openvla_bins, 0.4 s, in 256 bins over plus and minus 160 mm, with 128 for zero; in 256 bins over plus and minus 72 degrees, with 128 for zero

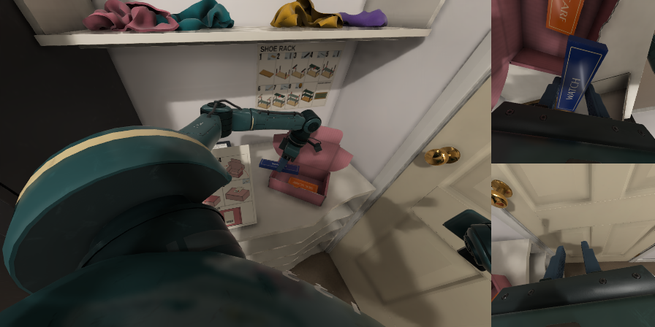R 476 158 322, 74 26 62, 36 63 -69, 30. L 144 7 674, -31 70 65, -34 55 -76, 45. Base. Head 55 42. Camera 1349, 0 -74 -67

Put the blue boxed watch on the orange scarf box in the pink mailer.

128 128 128 128 128 128 70 200 151 138 139 135 136 93 128 128 128 128 128
